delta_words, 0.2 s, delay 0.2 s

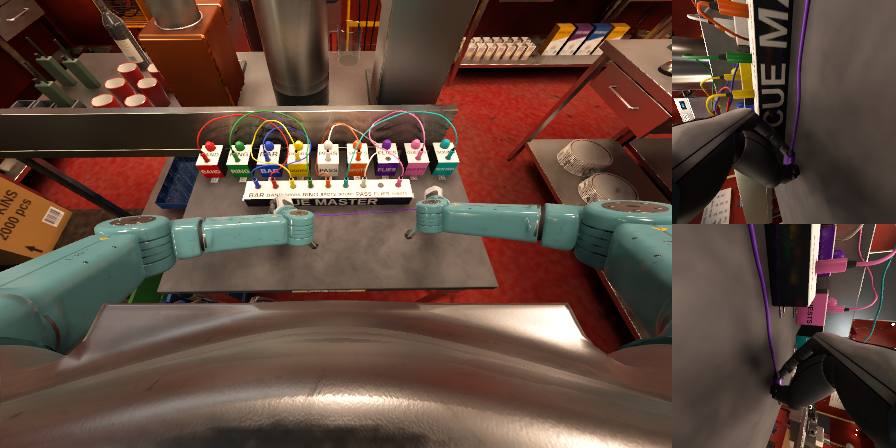R 340 599 376, 71 71 6, -8 0 100, 1, tips 15 36 123, 16 61 124, 6 44 70. L -204 599 344, -71 71 5, -6 1 -100, 8, tips 14 -30 124, 15 -62 125, 6 -43 74. Base. Head 0 62. Camera 611, 0 88 47, 100 0 0

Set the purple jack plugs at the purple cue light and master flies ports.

R right 0 tipaway 0 close 1t500499501i500500501m500500496 L down 1 away 2 tipaway 0 close 8t500494500i500506500m500500500 B500500500 E500499
